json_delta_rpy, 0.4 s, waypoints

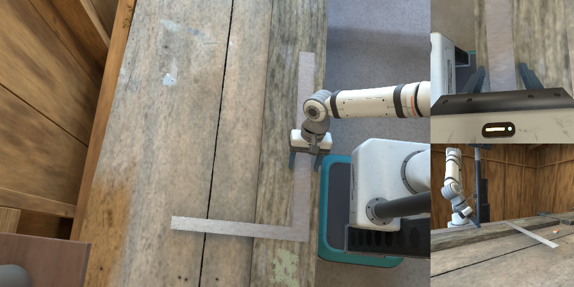R 22 422 54, -54 -2 -84, -2 100 -1, 65. Camera -227 649 1175, 25 4 -97, 11 -99 -1

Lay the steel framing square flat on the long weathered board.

{"arm": {"position": {"x": 3.1, "y": -0.4, "z": 21.6}, "rotation": {"roll": 0.5, "pitch": 0.1, "yaw": 0.0}, "grip": 0.72}}
